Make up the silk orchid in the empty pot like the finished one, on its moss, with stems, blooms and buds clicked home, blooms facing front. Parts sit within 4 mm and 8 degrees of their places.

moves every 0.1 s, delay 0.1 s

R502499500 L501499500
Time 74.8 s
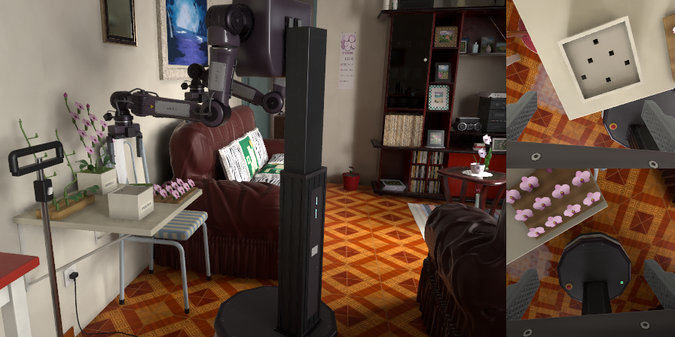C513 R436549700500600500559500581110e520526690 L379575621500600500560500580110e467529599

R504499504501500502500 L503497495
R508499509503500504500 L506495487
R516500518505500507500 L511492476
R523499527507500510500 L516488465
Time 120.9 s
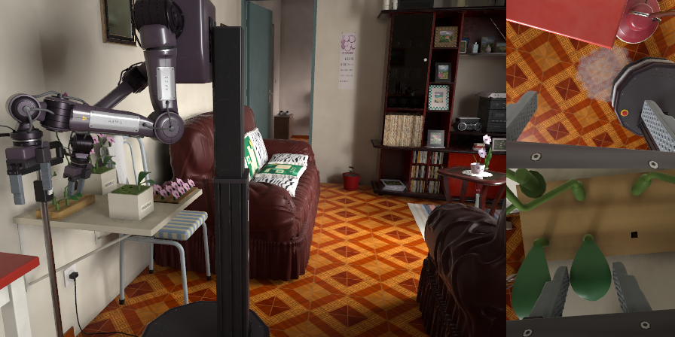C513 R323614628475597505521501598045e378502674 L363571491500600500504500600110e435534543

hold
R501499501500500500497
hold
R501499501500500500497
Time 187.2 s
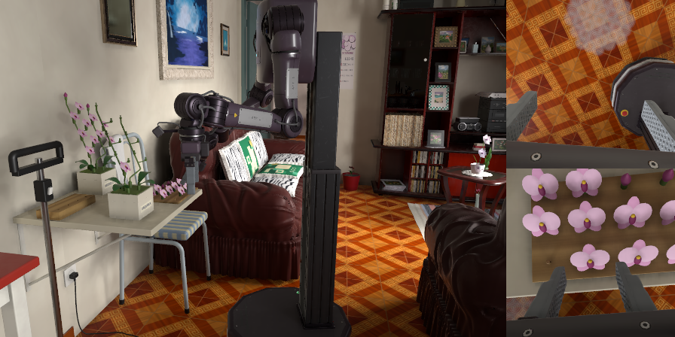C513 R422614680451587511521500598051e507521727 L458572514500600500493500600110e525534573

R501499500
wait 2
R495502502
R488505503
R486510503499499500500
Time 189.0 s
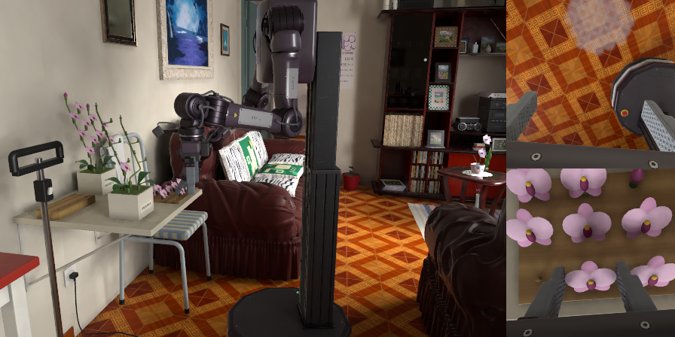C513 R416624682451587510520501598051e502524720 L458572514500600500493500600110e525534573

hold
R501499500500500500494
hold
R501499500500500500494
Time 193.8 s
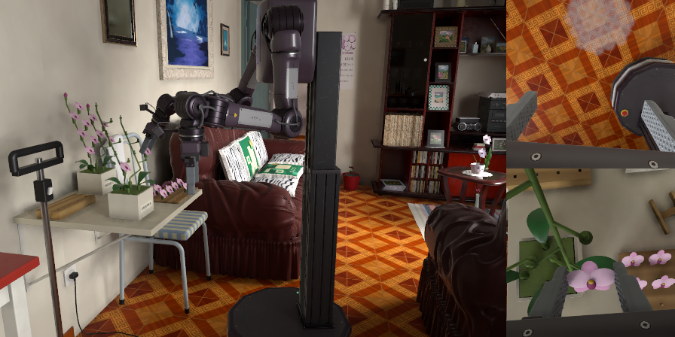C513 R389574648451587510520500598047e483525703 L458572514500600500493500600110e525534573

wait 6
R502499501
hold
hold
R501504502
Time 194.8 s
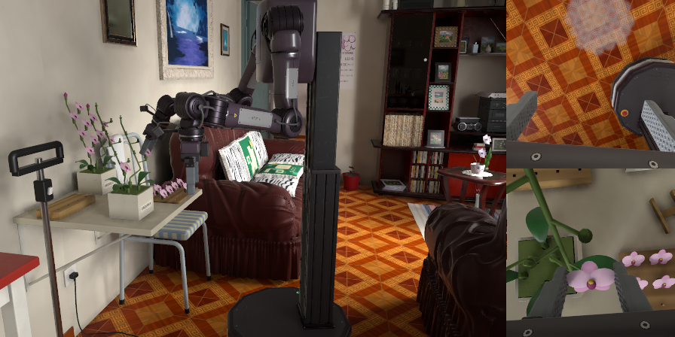C513 R389574648451587510520500598047e484525703 L458572514500600500493500600110e525534573

R501508502
R500510502500500499500
R500513502500500498500
R500513502
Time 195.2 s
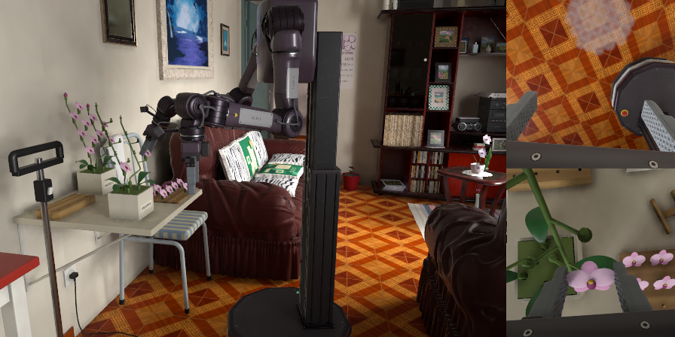C513 R389575648451587510520501598047e483525703 L459571514500600500493500600110e525534573

R500512502
R501505502500500499500
R502498502500500500500
R502496502
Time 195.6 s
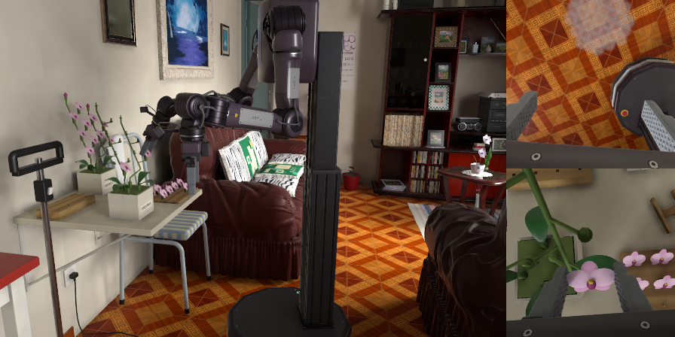C513 R389575648451587510520501598047e483525703 L458572514500600500493500600110e525534573

hold
hold
hold
hold
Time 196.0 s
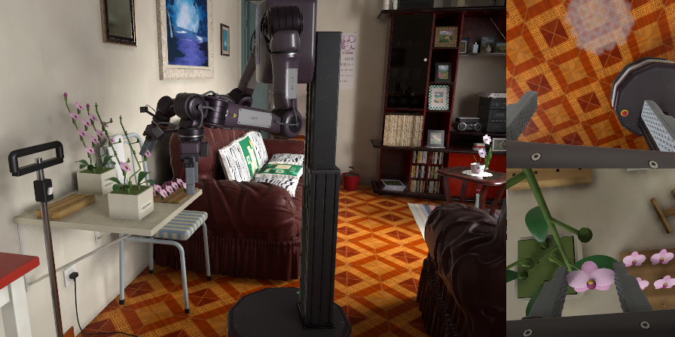C513 R389575648451587509520501598047e484525703 L458572514500600500493500600110e525534573

hold
R502499501
hold
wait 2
R501499501
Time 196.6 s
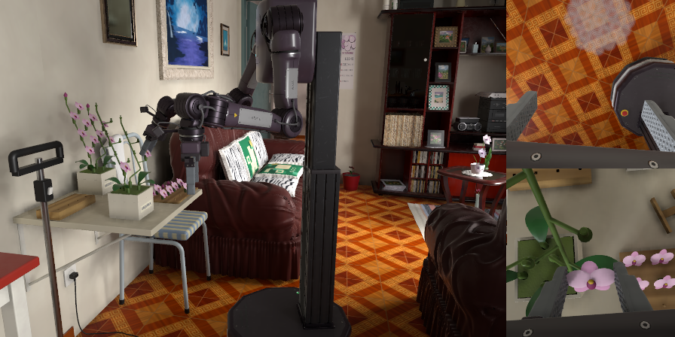C513 R389575648451587510520501598047e484525703 L458572514500600500493500600110e525534573

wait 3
R501499501500500500510
R501499501500500500505
hold
hold
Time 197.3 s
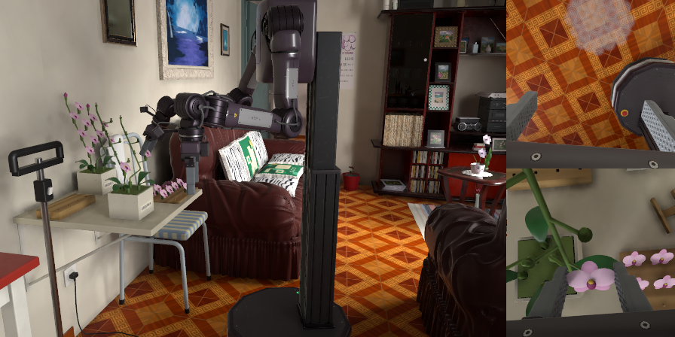C513 R389575648451587510520501598055e484525703 L458572514500600500493500600110e525534573

hold
hold
hold
hold
R506491500
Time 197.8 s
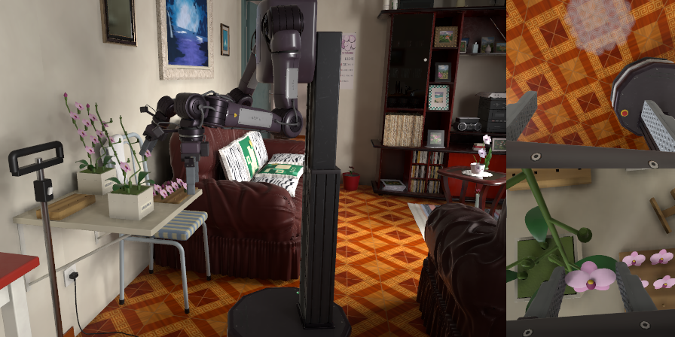C513 R389575648451587510520500598052e484525703 L458572514500600500493500600110e525534573

R511482500
R515477500
R518479503
R524488512
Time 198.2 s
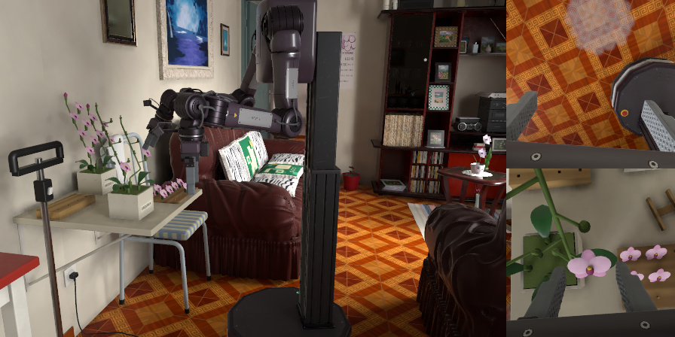C513 R395566648451587509520501598052e488526705 L458572514500600500493500600110e525534573

R530500522
R532511530
R532520535
R530525536
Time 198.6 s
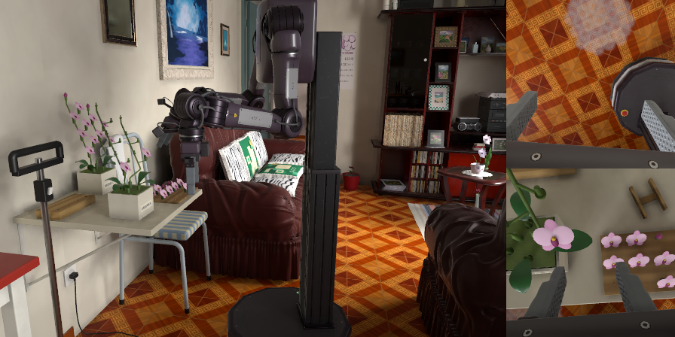C513 R408570660451587509520501598052e501525717 L458572514500600500493500600110e525534573

R528528535
R525530535
R524531534e515480530
R523532533
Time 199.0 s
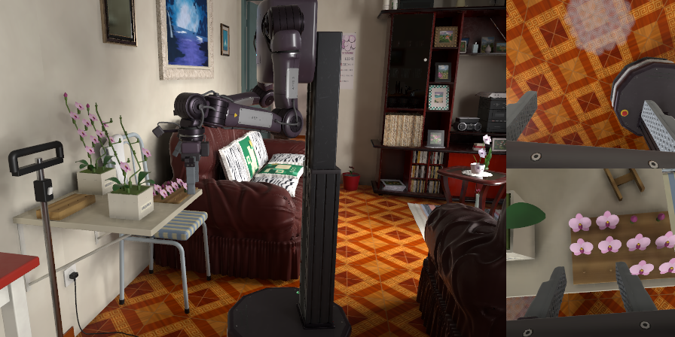C513 R419584675451587509520501598052e511518731 L458572514500600500493500600110e525534573

R521533533
R519535533
R516537531
R508539526
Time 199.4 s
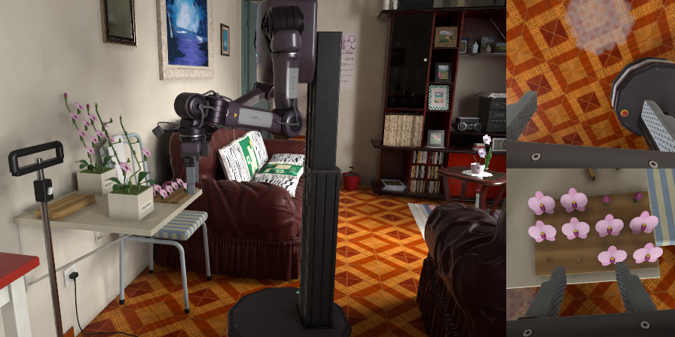C513 R427600690451587509520501598052e515512738 L458571514500600500493500600110e525534573

R501538520
R495528511
R493518504
R496508500
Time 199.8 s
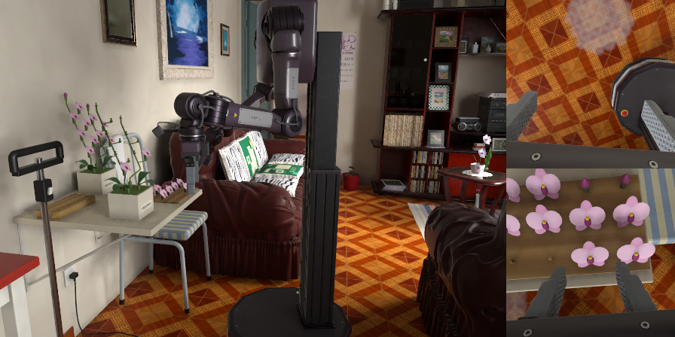C513 R426613696451587510520501598052e514515734 L458572514500600500493500600110e525534573

R500502500
hold
R501499500
hold
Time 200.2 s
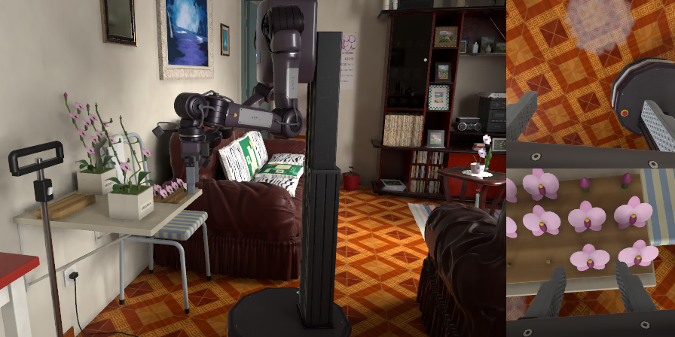C513 R425614696451587510520501598052e514515734 L458572514500600500493500600110e525534573

hold
R500499499
R500499498
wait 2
R501500500
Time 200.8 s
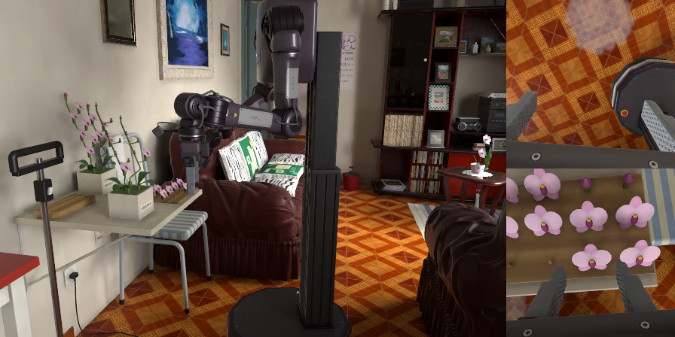C513 R425614695451587510520501598052e514516734 L458572514500600500493500600110e525534573

hold
R498501501
R491503502501501500500e491503496
R487507503
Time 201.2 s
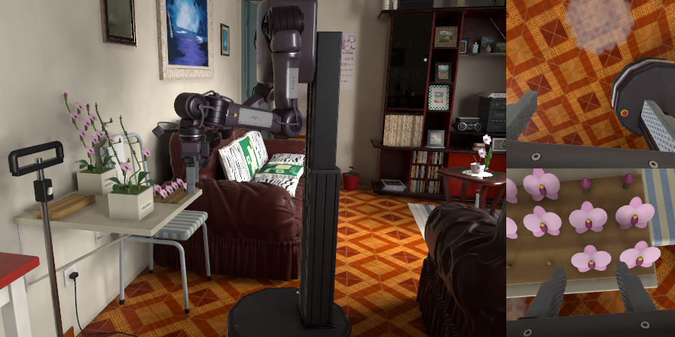C513 R423614696451587510521500598052e512516733 L458571514500600500493500600110e525534573

R488513503
R492516503
R497514501500500501500
R501512500
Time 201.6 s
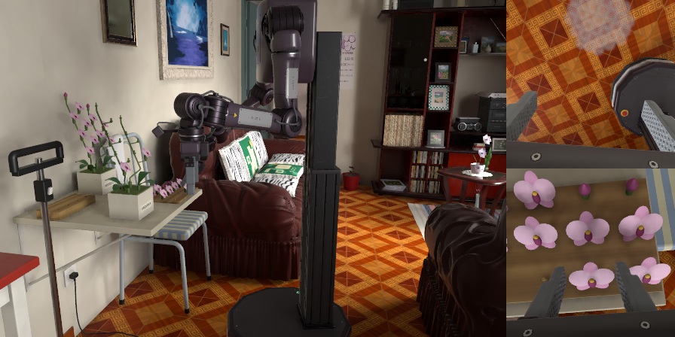C513 R419621697451587511521500598052e509519729 L458572514500600500493500600110e525534573

R501511500
R500507501
R501503500
hold
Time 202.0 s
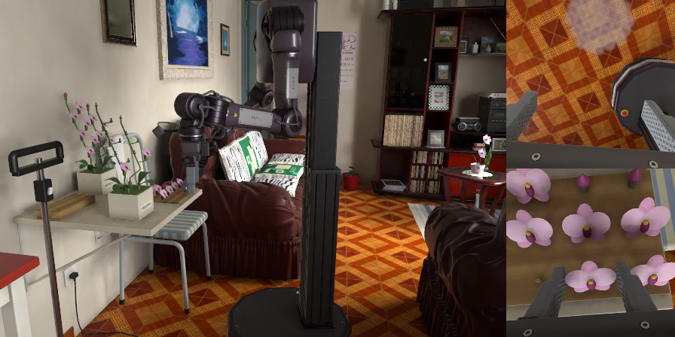C513 R419624697451586511521500598052e508521727 L458572514500600500493500600110e525534573

hold
R501499500500500500494
R501499500
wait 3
R501500500500500500494
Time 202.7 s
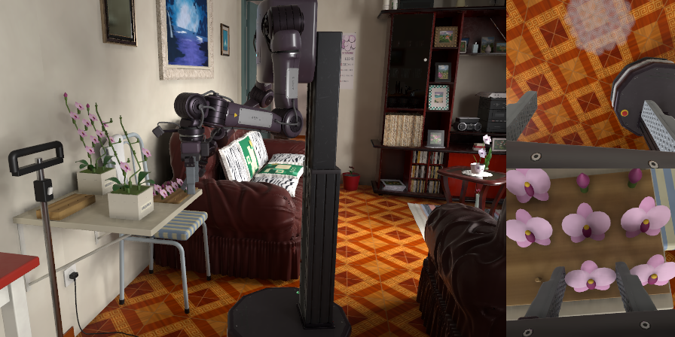C513 R419624697451586511521500598047e508521727 L458572514500600500493500600110e525534573

hold
R501500500500500500494
hold
R501500500500500500494
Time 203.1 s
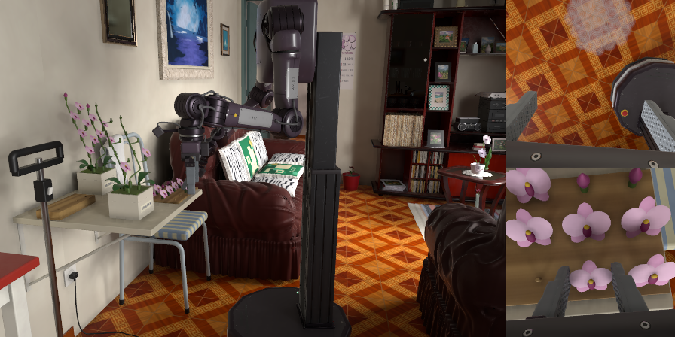C513 R419624697451586511521500598040e508521727 L458572514500600500493500600110e525534573

hold
hold
hold
hold
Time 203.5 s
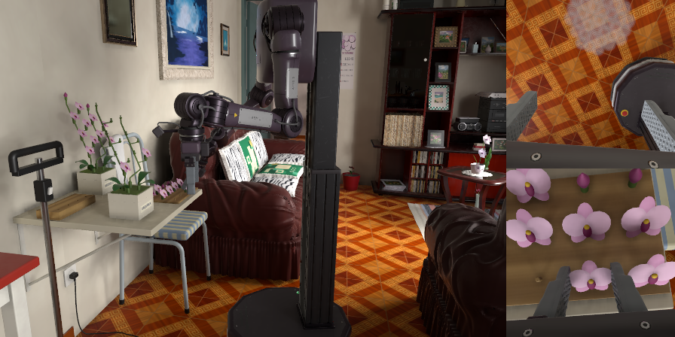C513 R419624697451586511521500598041e508521727 L458572514500600500493500600110e525534573

hold
R501500500500500500504
R501500500500500500504
hold
R501500500500500500504
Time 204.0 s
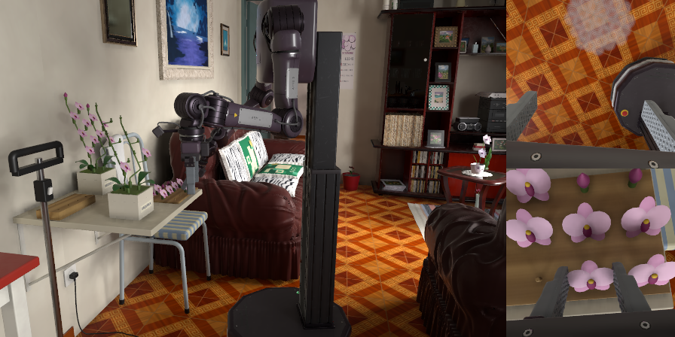C513 R419624697451586511521500598045e508521727 L458572514500600500493500600110e525534573

hold
R501500500500500500504
hold
R501500500500500500504
hold
R501498500
R501492500
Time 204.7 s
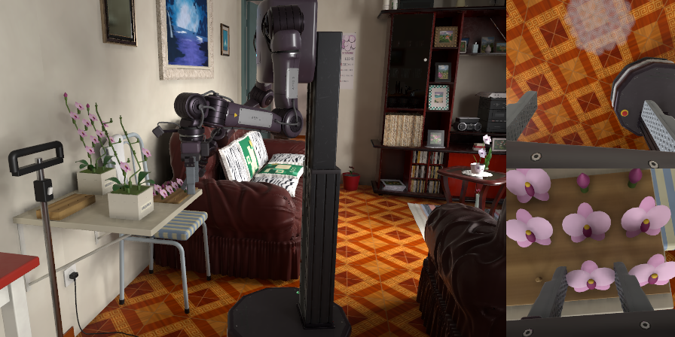C513 R419624697451586511521500598047e508521727 L458572514500600500493500600110e525534573

R500484499
R500475490
R499468479500500500500
R498468468
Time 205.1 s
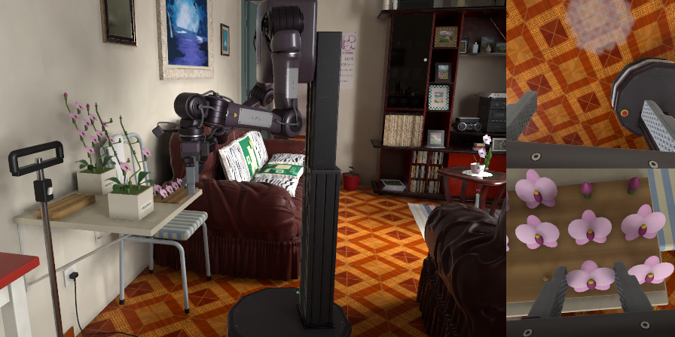C513 R419616694451586511521500598047e510519730 L458571514500600500493500600110e525534573

R495470460e491504493
R492471456
R489472457
R488472458
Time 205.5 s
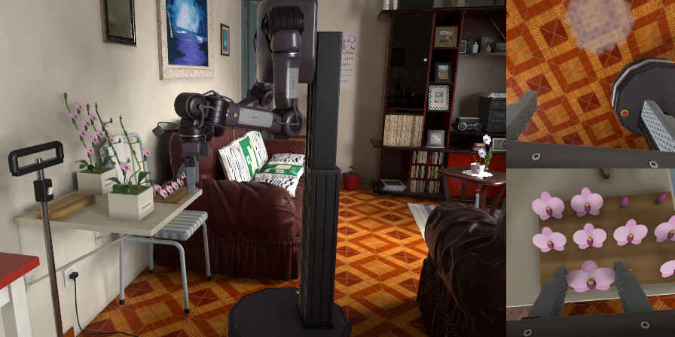C513 R417603676451587511521500598047e505522725 L458572514500600500493500600110e525534573

R486471459
R485471459
R483471460
R481471462
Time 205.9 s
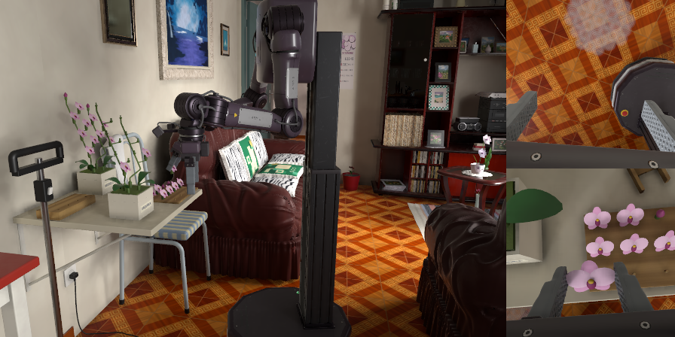C513 R410590658451586511521500598047e497525715 L458572514500600500493500600110e525534573

R480471463
R479471464
R478470465
R476470465
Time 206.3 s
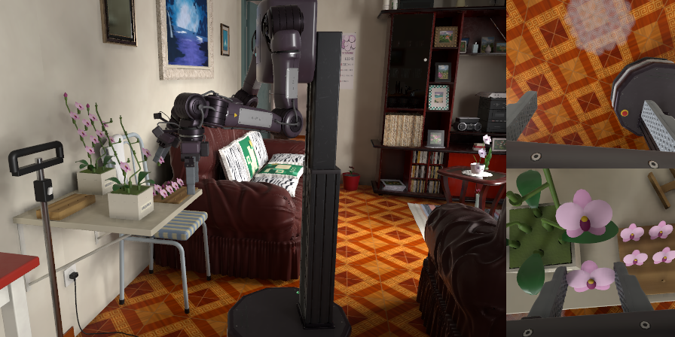C513 R400578641451586511521499598047e485526702 L458572514500600500493500600110e525534573

R474471466499500500500
R473472467
R473474470
R476483475500500500500
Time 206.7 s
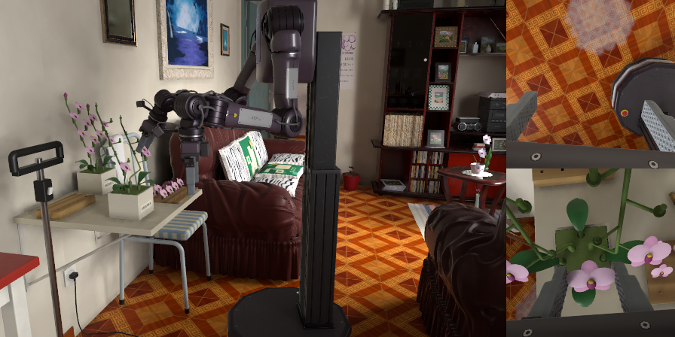C513 R388565626451587511521500598047e474522686 L458572514500600500493500600110e525534573

R481495482
R490506491
R497512498
R501509502
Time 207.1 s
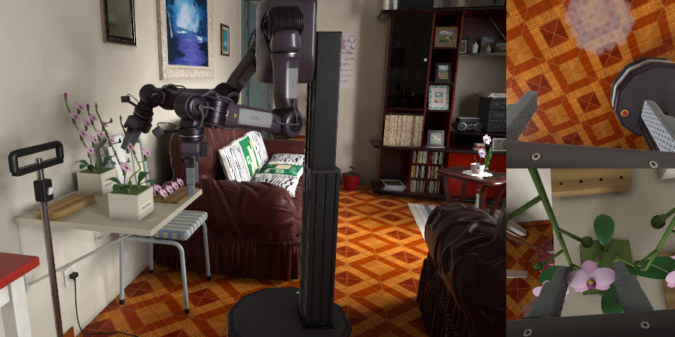C513 R381565619452587511521499598047e470519679 L458572514500600500493500600110e525534573

R502503502
hold
hold
hold
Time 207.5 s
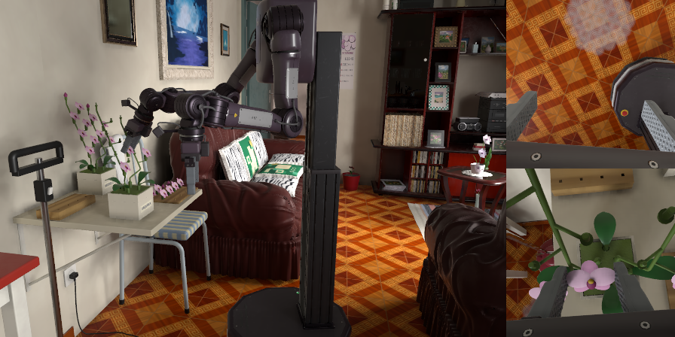C513 R381567619451587511521500598047e470519679 L458572514500600500493500600110e525534573

hold
R501499502
R501498503
hold
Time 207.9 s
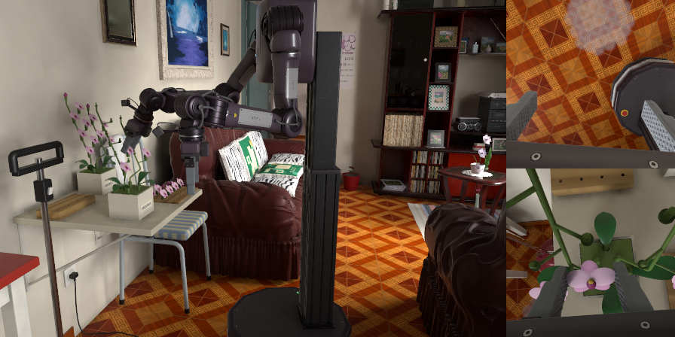C513 R381567619451587511521500598047e470519679 L458572514500600500493500600110e525534573

R501499502
hold
hold
R501500500
R501502500
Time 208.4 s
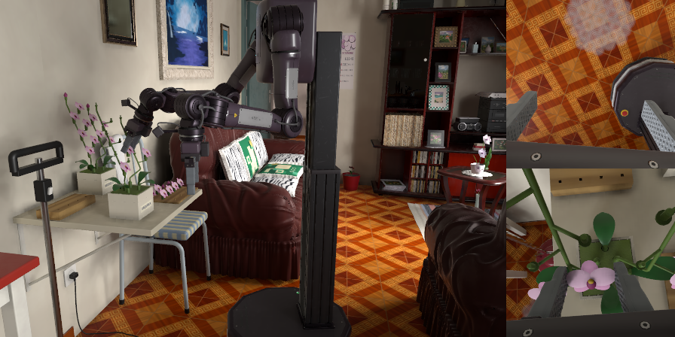C513 R381567619452587511521500598047e470519679 L458572514500600500493500600110e525534573

R501503501
R501504501
R502505501
R502504501
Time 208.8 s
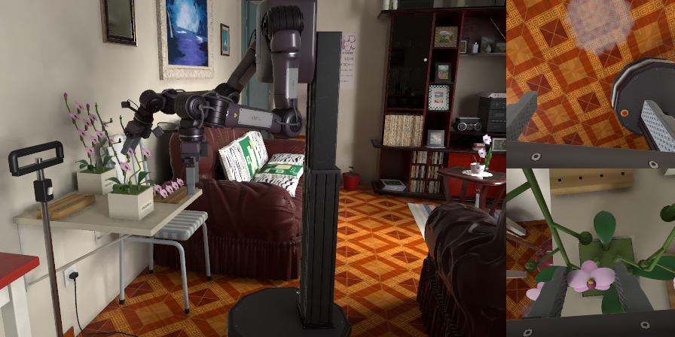C513 R381569619452587511521500598047e470519679 L458572514500600500493500600110e525534573

R501502501
hold
R501499501
hold
R501500502
R501504502
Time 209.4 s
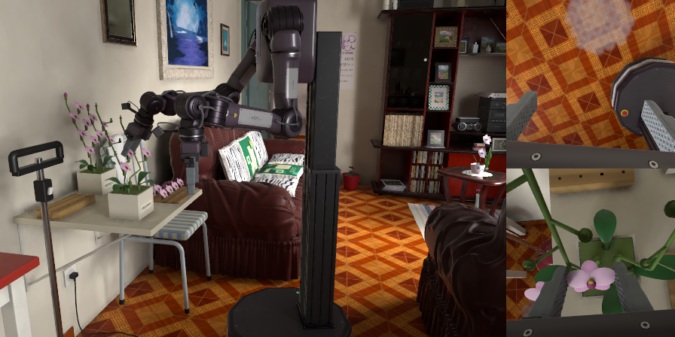C513 R381570619451587511521500598047e471519679 L458572514500600500493500600110e525534573

R500508502
R500510501500500499500
R500514502
R500514502
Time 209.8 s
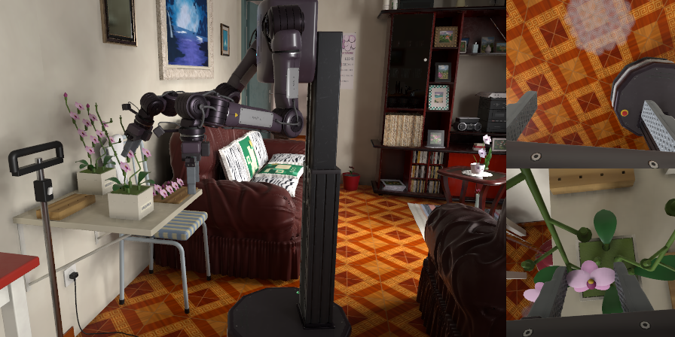C513 R381570619451586511522500598047e470519678 L459571514500600500493500600110e525534573

R500512502
R501505502
R501498502500499500500
R502497501
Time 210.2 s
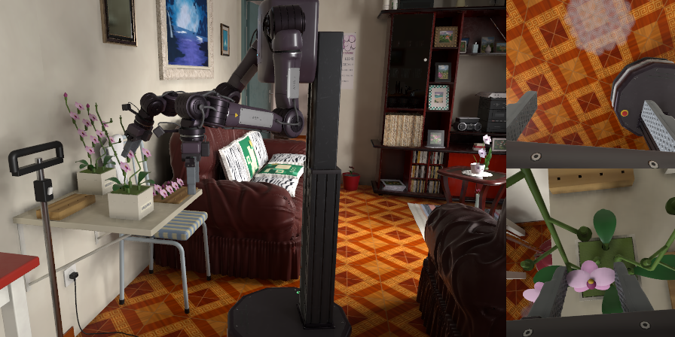C513 R381570619451587511522500598047e470519679 L458572514500600500493500600110e525534573

hold
hold
R501497501
hold
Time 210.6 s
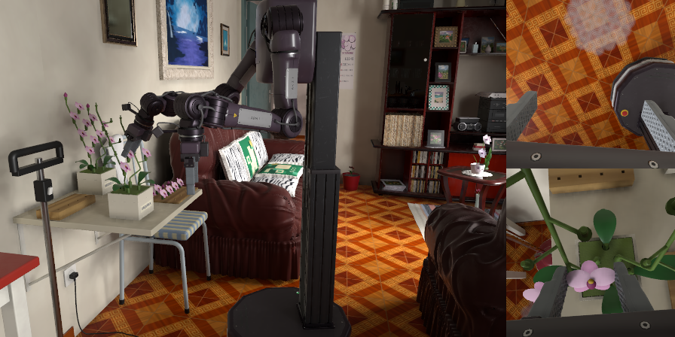C513 R381570619451586511521500598047e471520679 L458572514500600500493500600110e525534573

hold
R501499501500500500500
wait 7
R501499501500500500510
R501499501500500500504
hold
